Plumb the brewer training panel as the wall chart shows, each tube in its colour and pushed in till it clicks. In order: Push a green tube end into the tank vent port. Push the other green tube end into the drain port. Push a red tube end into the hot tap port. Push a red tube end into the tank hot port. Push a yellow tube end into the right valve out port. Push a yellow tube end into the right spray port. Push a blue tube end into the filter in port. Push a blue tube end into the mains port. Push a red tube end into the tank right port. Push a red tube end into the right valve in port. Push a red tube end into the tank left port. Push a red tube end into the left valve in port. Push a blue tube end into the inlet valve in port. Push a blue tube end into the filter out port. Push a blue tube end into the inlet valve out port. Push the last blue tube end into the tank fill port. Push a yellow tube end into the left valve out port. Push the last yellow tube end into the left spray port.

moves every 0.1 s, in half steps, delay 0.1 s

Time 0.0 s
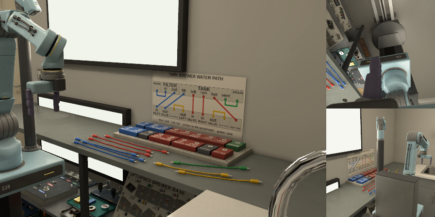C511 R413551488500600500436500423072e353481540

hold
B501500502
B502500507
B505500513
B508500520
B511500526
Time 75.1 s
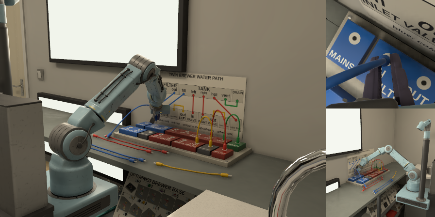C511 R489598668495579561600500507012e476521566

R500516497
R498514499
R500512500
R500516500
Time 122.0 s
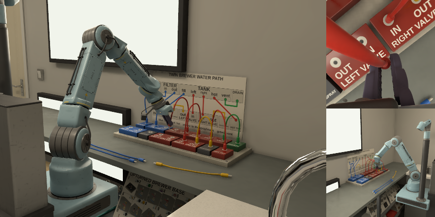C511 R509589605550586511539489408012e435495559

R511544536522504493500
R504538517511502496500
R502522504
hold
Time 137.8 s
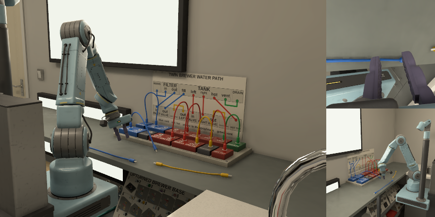C511 R453603582535592482592463492028e416489549

hold
R520508499498498499500
R539516497498494499500
R557514499498492499500
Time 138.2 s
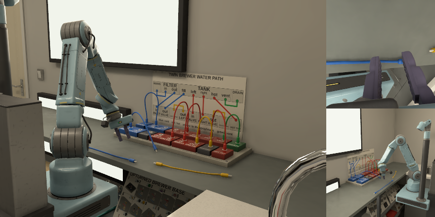C511 R457604582536591482592462494028e417490551

R567506502498488499500
R573502505498486499500
R574500509498486499500
R572498509498484499500
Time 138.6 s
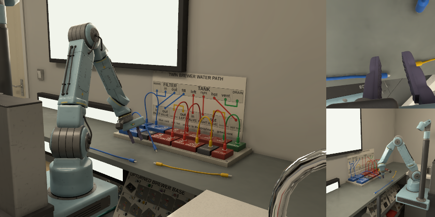C511 R473605583538591484592462503028e424492555

R570502510498482499500
R562518514497482497500
R549534516497484497500
R533542520498490499500
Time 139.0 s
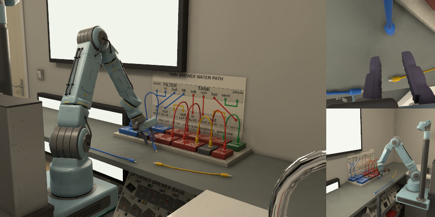C511 R486609586541590487591461516028e431496560

R519540521
R508528518
R505514512501500498473
R502506507
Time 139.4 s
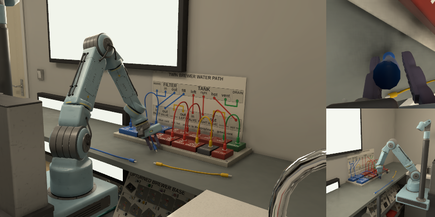C511 R489615590542590488590461517027e433501567

R499502502500500500500
hold
hold
hold
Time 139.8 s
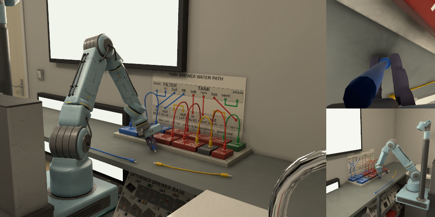C511 R489615590542590488590461517013e433501567

R500498500
R499482504
R500460513503500500500
R502436531511498502500
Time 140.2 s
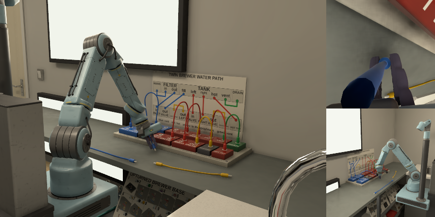C511 R489611591542590488590460517012e433499564

R504422551521496503500
R505418568530496505500
R506424579536496507500
R512432590539494510500
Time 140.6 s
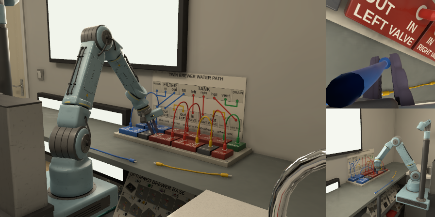C511 R490594605539592509591461511012e435492552

R515442595542494513500
R517458597544496514500
R520470602544496517500
R523486605540498521500
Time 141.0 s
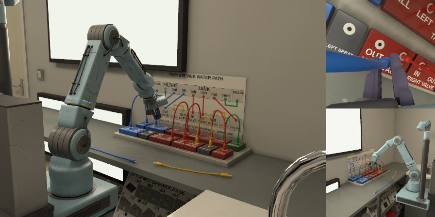C511 R493584626528588538595468503012e446492549

R528498606536498526500
R530516603529500530500
R531532598521502531500
R529548586513502527500
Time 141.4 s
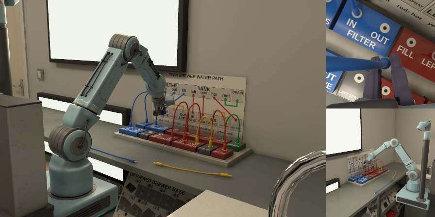C511 R500586648511582556599488498012e466504554

R520556565507500522500
R513550537502500513500
R507540517500500506500
R500522506500500503500
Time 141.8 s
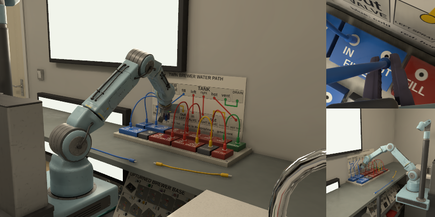C511 R503596658502581559600499498012e476517561

hold
hold
hold
R500512500506500500500
R500520500511500502500
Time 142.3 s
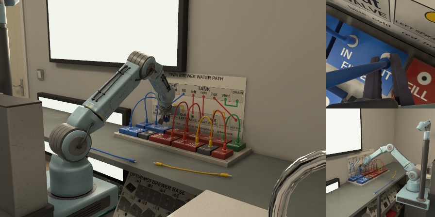C511 R503597658502580559600499498012e477518561

R500518500509500502500
R500512500
R497514500
R500516500
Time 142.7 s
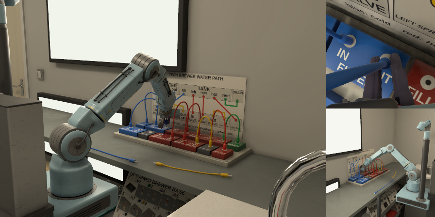C511 R503601658501577563600500498012e480520560

R500520497
R500526497
R500536497
R500542497
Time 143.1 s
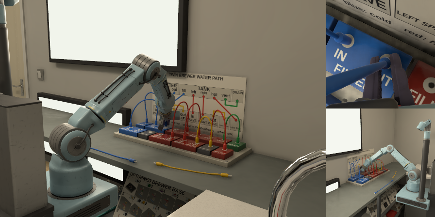C511 R503603658502576565600499498012e481521560

R501552498
R501558498
R500554497
R500552497
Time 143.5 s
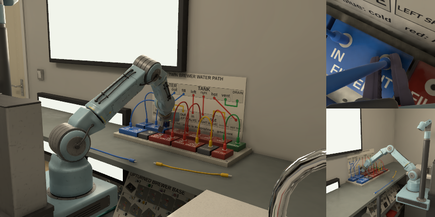C511 R503605658503575566600498498012e482522560

R500536497
R500518497
R500508497
R500500497
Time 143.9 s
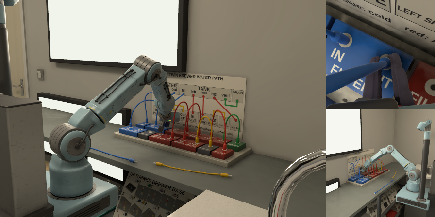C511 R503605658502576565600499498012e482522560

R500498497
hold
hold
R500500500500500500500
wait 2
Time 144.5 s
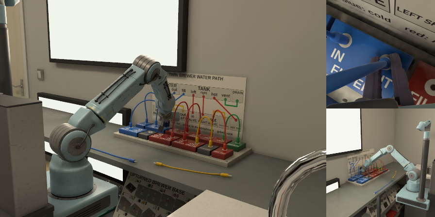C511 R503605658501577564600500498012e481521560

hold
R500500500500500500518
hold
hold
hold
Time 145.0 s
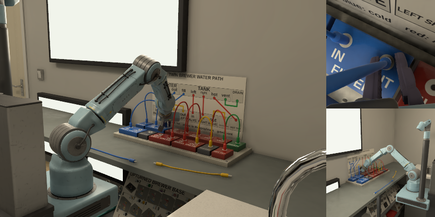C511 R503605658501577564600500498031e481521560

hold
hold
R498494490500500500497
R489482470498500499500
R479470442493500496500
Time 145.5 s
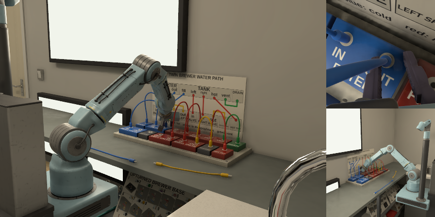C511 R502603655502577563600500498028e481519558

R467466416479496490500
R459470398468492483500
R455474393460490479500
R457478394456490481500
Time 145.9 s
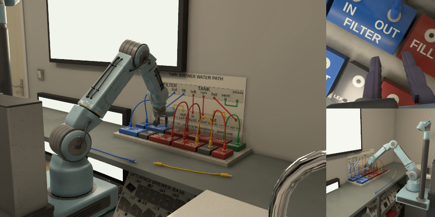C511 R494596635508588547599489504028e464502552

R460484397453488481500
R460486399450486478500
R460490402449486480500
R462492404448488481500
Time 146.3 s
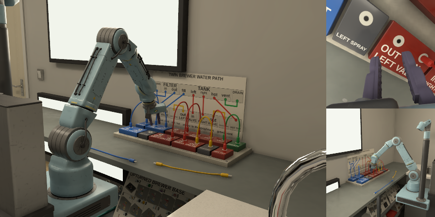C511 R485593614519597516596478518028e446493549

R465494403448488484500
R462496406448486484500
R463500408448486487500
R462502406448488487500
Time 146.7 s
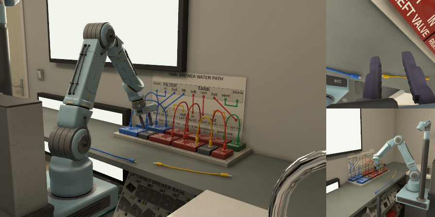C511 R477592593530594482591478536028e436490548

R462506404447488488500
R459512401447488491500
R459520401448490492500
R459530404451492492500
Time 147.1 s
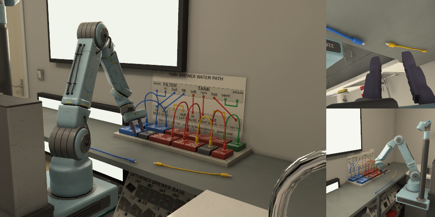C511 R468595572539579452586488550028e431490550

R464544416457492495500
R472552434466494497500
R485546463477498499500
R493534483487498500500
